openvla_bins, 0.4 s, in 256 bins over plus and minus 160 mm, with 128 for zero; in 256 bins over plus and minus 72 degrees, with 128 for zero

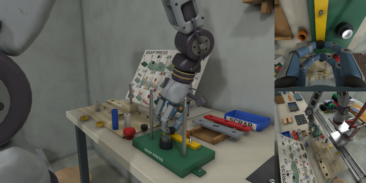R 92 102 590, -20 90 40, -77 11 -62, 17, tips 18 -16 146, 18 17 147, -18 5 142, -18 -6 142. Camera 1104, -2 -97 -22

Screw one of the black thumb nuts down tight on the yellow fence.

130 128 129 128 150 133 5 128 128 128 128 127 128 128 128 128 128 128 128
